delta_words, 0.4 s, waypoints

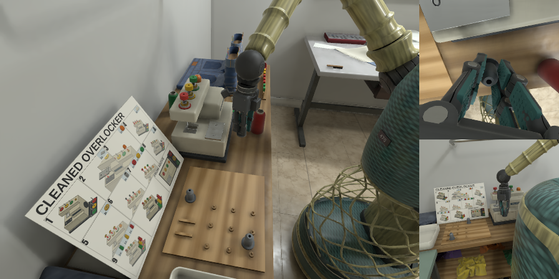R 118 503 634, 0 100 -1, 62 1 79, 20. Base. Camera 617, 0 66 75, 100 0 0

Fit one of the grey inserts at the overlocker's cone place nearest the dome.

R right 25 up 15 away 152 tipaway 1 ccw 4 close 3 B500500500
